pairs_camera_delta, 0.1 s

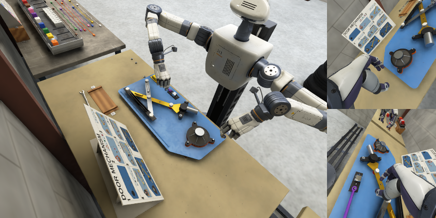R 6 -130 1027, -4 65 76, 38 71 -59, 15, tips 15 26 125, 16 68 125, 7 44 74, -10 41 66, -21 39 59. L 294 107 796, -6 63 77, 97 -14 20, 47, tips 15 -16 124, 24 -78 125, 6 -78 125, -10 -41 66, -21 -39 60. Base. Camera 826, 6 -63 -77

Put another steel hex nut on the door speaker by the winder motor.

R: position x=-35 y=-48 z=+37 rotation rx=+0.3 ry=+8.9 rz=+11.5 grip=+1 thumb thumb_x=+0 thumb_y=+0 thumb_z=+0 index index_x=+0 index_y=+0 index_z=+0 middle middle_x=+0 middle_y=+0 middle_z=+0 ring ring_x=+0 ring_y=+0 ring_z=-1 little little_x=+0 little_y=+0 little_z=+0 | L: position x=+0 y=+0 z=+0 rotation rx=-0.1 ry=+0.1 rz=-0.1 grip=-1 thumb thumb_x=+0 thumb_y=+0 thumb_z=+0 index index_x=+0 index_y=+0 index_z=+0 middle middle_x=+0 middle_y=+0 middle_z=+0 ring ring_x=+0 ring_y=+0 ring_z=+0 little little_x=+0 little_y=+0 little_z=+0
